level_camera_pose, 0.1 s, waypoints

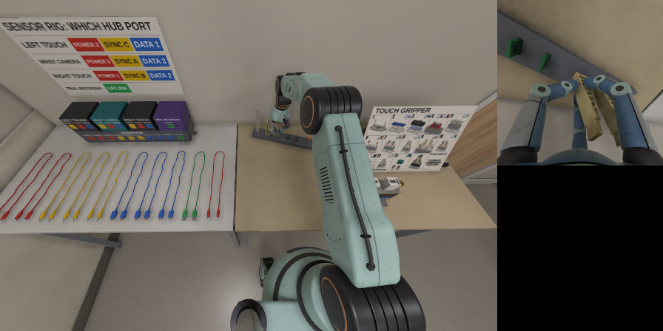R 147 646 621, 0 100 -1, -96 0 28, 14, tips 0 -12 145, 15 7 146, -15 7 146. Base. Head 0 58. Camera 705, 0 85 53, 100 0 0
R537661405500600499404500528014t500500500i500500500m500500500 B500500500 E500500

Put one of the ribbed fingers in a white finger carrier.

R537660405500600500404500528001t500507496i483495492m515495492 E502499
